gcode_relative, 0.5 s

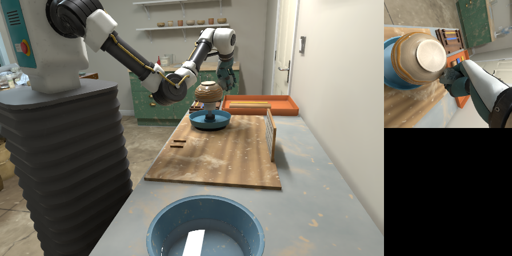R 536 -369 184, 15 -34 -93, 58 79 -20, 0, tips 16 47 121, 22 59 125, 4 56 124, -12 52 121, -27 55 109. Base. Camera -406 -890 412, 73 58 -36, 60 -80 -5

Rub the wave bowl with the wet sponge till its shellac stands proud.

G91 G1 X8.9 Y21.9 Z5.6 A-1.5 B-2.2 C6.4 S0.0
